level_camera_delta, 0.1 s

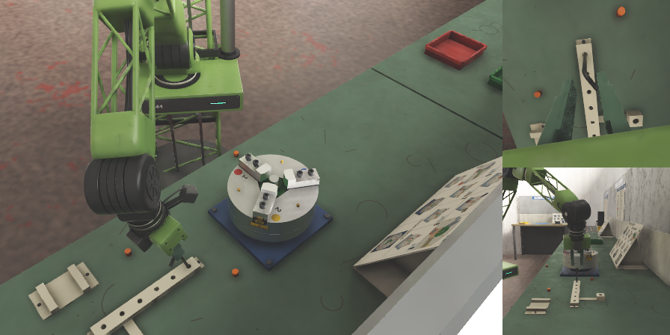R -133 730 481, 18 97 17, 76 -3 -65, 28. Base. Camera 838, 2 72 70, 100 -2 0

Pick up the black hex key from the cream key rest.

R500503501497486497500 B500500500
